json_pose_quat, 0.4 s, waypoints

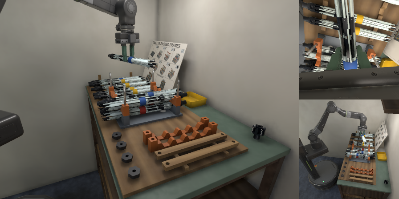R 610 -321 221, 0 0 -100, 90 -44 0, 31. Base. Camera -151 -734 343, 87 34 -37, 37 -93 1
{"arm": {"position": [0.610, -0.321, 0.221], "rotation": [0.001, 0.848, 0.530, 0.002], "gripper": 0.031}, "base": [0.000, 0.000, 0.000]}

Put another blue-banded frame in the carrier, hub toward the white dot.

{"arm": {"position": [0.568, -0.364, 0.220], "rotation": [0.000, 0.983, 0.184, 0.002], "gripper": 0.000}}
